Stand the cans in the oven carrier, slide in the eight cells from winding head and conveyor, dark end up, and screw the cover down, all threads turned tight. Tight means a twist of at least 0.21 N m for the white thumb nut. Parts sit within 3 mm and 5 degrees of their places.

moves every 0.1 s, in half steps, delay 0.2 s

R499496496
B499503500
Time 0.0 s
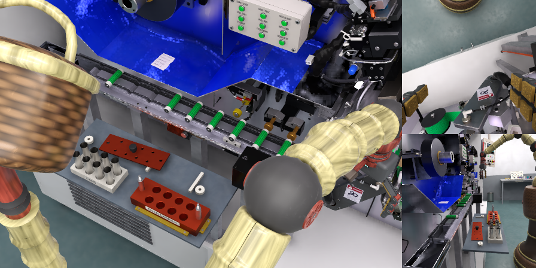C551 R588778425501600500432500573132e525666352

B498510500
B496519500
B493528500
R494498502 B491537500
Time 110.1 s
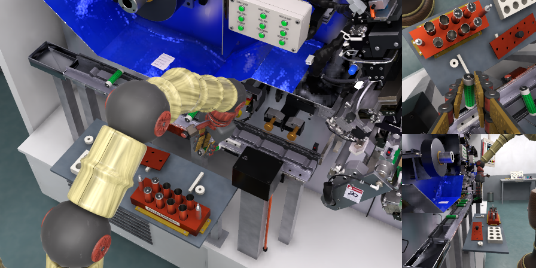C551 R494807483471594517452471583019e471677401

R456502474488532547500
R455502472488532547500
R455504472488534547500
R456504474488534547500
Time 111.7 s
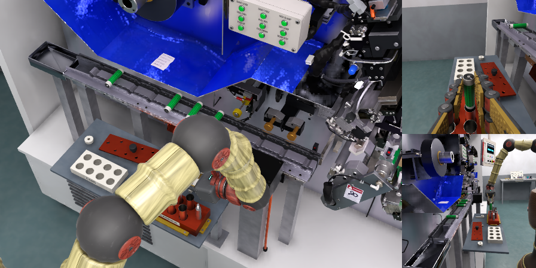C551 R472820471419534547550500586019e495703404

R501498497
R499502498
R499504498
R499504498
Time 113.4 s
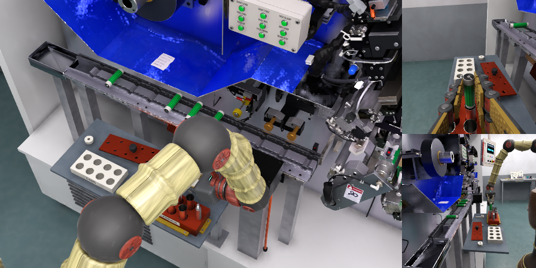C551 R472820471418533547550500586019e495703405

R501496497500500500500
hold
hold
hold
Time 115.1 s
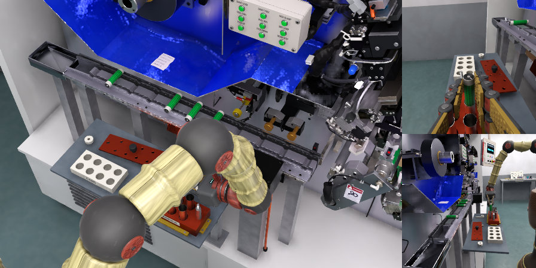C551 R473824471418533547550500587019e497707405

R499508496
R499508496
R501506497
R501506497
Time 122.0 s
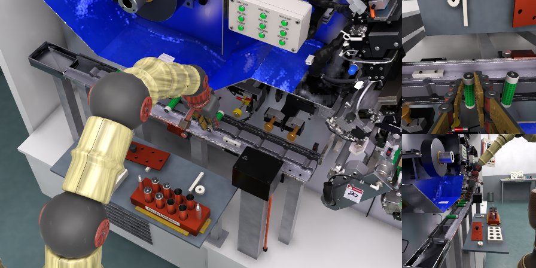C551 R501812511517594529413500550019e460683412

hold
R494474485
R485456472
R472456449495496498500
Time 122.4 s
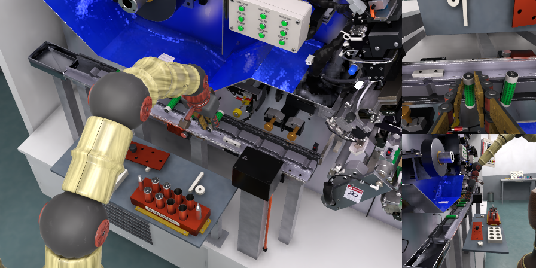C551 R500811511517594529413501550019e459682411

R464474428486490497500
R468490433472480494500
R477498447458470490500
R484504457451468489500
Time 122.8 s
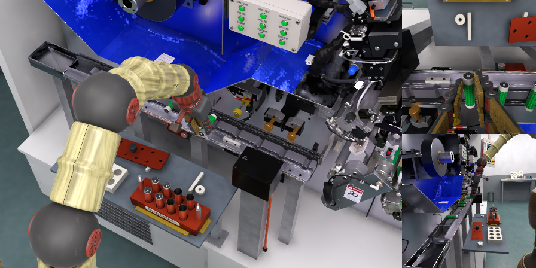C551 R494804498518596521410508542019e454674404

R485504456453468488500
R484502453453466488500
R483498451455466487500
R483498451454466486500
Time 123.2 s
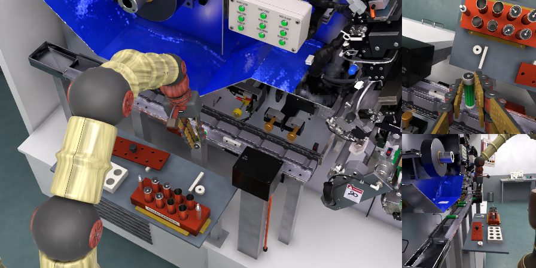C551 R490806489525597492404526513019e451678411

R484502453452466486500
R483502455453468488500
R485502456455468487500
R485500454455466487500
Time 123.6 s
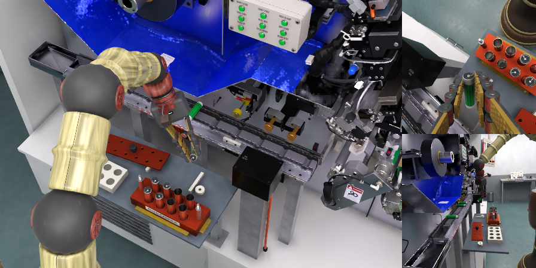C551 R486806480538587469408533479019e446683418

R484500453452466486500
R486504458452466486500
R488510464455466487500
R491516471455468487500
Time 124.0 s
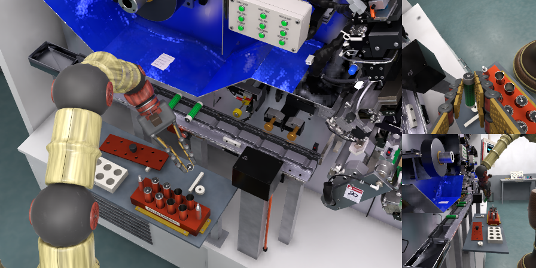C551 R483807471556568453421528446019e439689425

R494522479455468487500
R497528486455468487500
R498530490459468488500
R502524493469476491500
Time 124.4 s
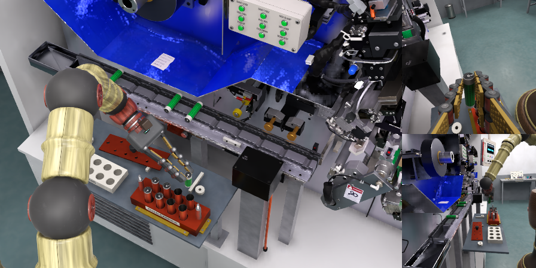C551 R481813466573546449439511422019e432701433

R500514496481486495500
R500504496493494498500
hold
R499496498
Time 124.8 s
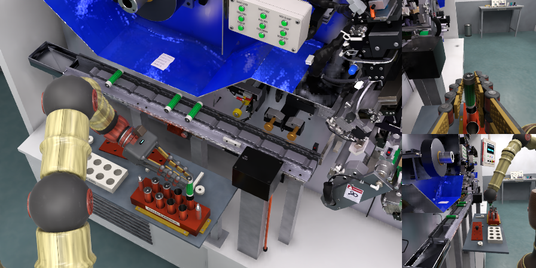C551 R482817466581534452449500414019e429709437

R499498498500500500500
hold
R500500496
R500504496
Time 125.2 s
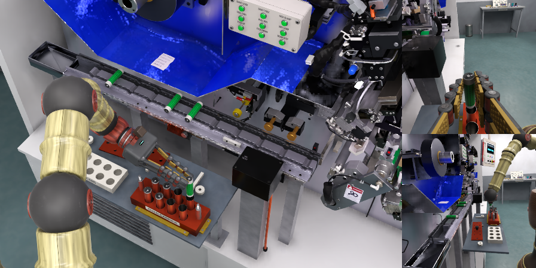C551 R482817466581534453450500414019e428709437

R500508496
R500508496
R500508496
R499506496
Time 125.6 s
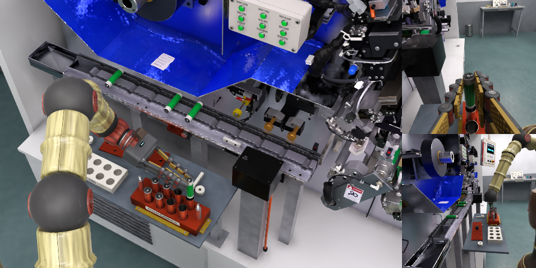C551 R482819466581534453450500414019e428710437

R499506496
R499506496
R501506497
R501506497
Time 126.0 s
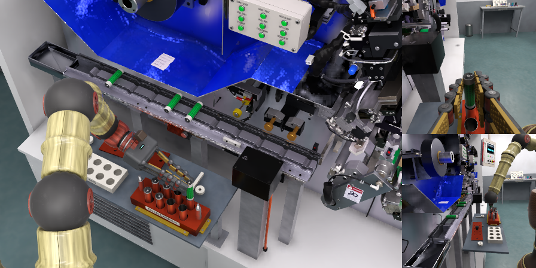C551 R481821465581534453450500414019e428712438

R500508496
R499508496
R499508498
R499508498
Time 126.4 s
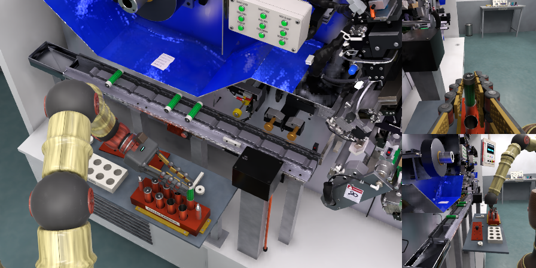C551 R482824465581534453450500414019e428714439

R500508496
R500506496
R501506497
R499508498
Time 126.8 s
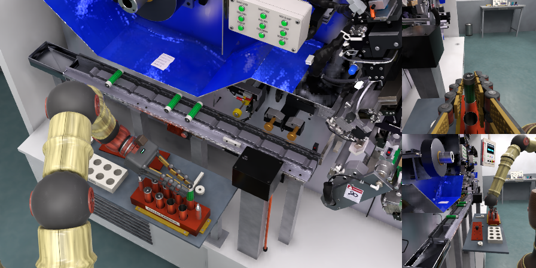C551 R482826465581534453450500414019e428715440

R499508498
R499508496
R500508496
R500508496500500500510
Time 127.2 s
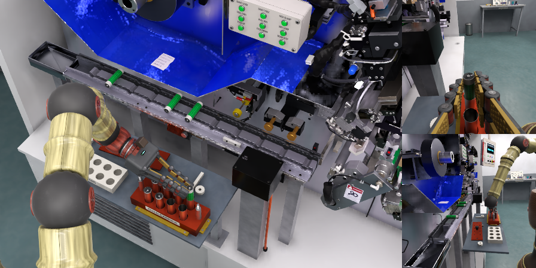C551 R481829466581534453450500414019e428717440

R501504497500500500509
hold
hold
hold
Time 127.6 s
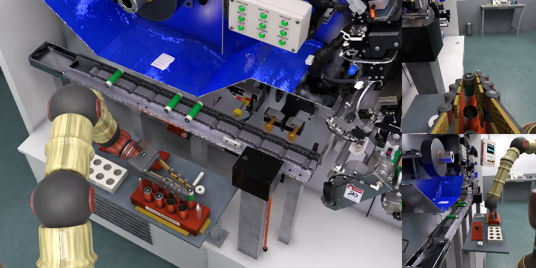C551 R482831466581534452450500414025e428719441

hold
hold
hold
R499480496510506503500
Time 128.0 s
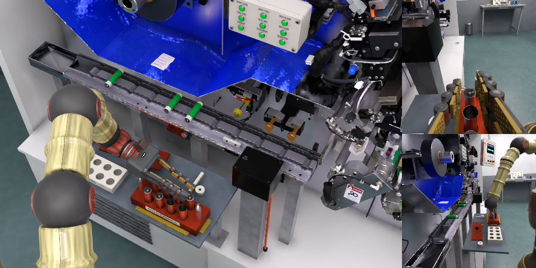C551 R482830466581534453450500414028e428719441

R497464499522516507500
R500450504533524509500
R500446511540530510500
R499446524545532513500
